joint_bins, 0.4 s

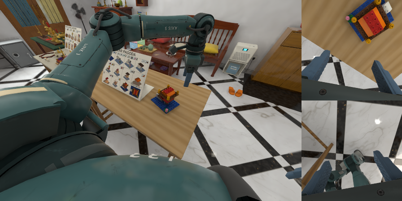R joints 102 74 -103 125 -89 87 -104, 358 -307 145, -1 0 -100, -45 -89 0, 82. L joints 108 28 -102 78 -74 91 -18, 535 146 242, 0 0 -100, 92 40 0, 82. Torso joints 321. Base. Head 35 45. Camera 96 46 511, 58 40 -71, 57 -82 0

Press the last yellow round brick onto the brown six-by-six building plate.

done
